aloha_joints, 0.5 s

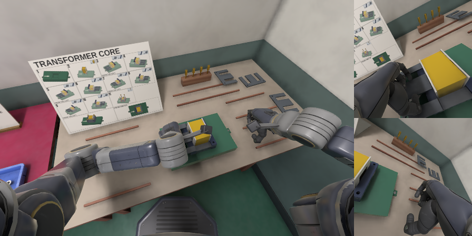R joints 89 86 -101 133 50 -60 54, 381 -271 113, 0 0 -100, 100 0 0, 28, tips 16 17 107, 16 76 108, 6 44 74, -10 40 66, -21 40 59. L joints 17 40 -88 117 3 -108 101, 371 -13 58, 7 -23 -97, -94 -34 2, 23, tips 16 -21 107, 17 -73 109, 6 -45 63, -10 -43 56, -22 -42 51. Torso joints 521. Base. Head 0 55. Camera 105 -1 591, 57 0 -82, 0 -100 0
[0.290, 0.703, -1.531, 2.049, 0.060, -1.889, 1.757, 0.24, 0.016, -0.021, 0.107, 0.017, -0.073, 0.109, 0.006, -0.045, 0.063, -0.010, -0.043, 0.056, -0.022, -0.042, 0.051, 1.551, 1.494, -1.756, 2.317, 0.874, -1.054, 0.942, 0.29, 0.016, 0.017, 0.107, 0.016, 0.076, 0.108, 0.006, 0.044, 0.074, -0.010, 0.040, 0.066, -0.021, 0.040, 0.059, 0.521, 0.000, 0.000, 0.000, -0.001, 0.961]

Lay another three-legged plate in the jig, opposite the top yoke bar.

[0.245, 0.712, -1.498, 2.023, 0.067, -1.891, 1.760, 0.09, 0.018, -0.036, 0.101, 0.019, -0.058, 0.102, 0.006, -0.045, 0.064, -0.011, -0.042, 0.057, -0.022, -0.042, 0.051, 1.552, 1.494, -1.757, 2.317, 0.874, -1.054, 0.942, 0.28, 0.016, 0.018, 0.107, 0.016, 0.076, 0.108, 0.006, 0.044, 0.074, -0.010, 0.040, 0.065, -0.021, 0.040, 0.059, 0.521, 0.000, 0.000, 0.000, -0.001, 0.961]
